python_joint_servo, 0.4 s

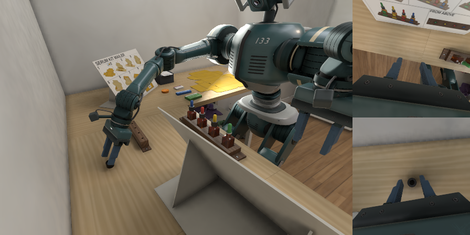R joints 86 4 -107 46 -101 50 -140, 697 -33 39, 51 9 -86, 19 -98 1, 44. L joints 93 92 -74 132 102 -104 42, 292 362 193, 1 0 -100, 0 -100 0, 47. Torso joints 362. Base. Camera 708 501 454, -41 -77 -49, -87 49 -4
right.servo_j([1.505, 0.064, -1.865, 0.796, -1.758, 0.866, -2.448])
right.gripper.move(0.044)
left.servo_j([1.619, 1.597, -1.286, 2.296, 1.788, -1.814, 0.730])
left.gripper.move(0.047)
torso.move(0.362)
base.move(0.000, 0.000, 0.000)

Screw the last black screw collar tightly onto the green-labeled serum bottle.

right.servo_j([1.464, 0.041, -1.873, 0.747, -1.767, 0.834, -2.458])
